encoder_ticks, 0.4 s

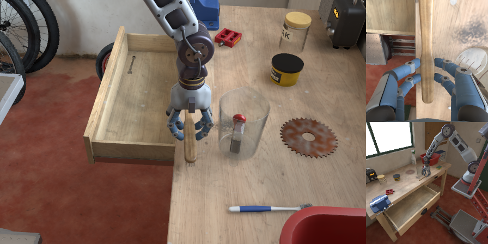R joints -13 44 106 1 29 8, 739 127 213, 0 1 -100, 100 8 1, 23, tips 19 -19 146, 18 21 146, -18 20 146, -18 -19 146. Torso joints 533. Camera 739 -575 890, -2 73 -68, 100 5 3
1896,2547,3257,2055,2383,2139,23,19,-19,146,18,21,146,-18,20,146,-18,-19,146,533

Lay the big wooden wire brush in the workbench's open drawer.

1796,2510,3324,2054,2353,2251,9,18,3,137,18,-12,131,-18,-11,131,-18,12,131,533
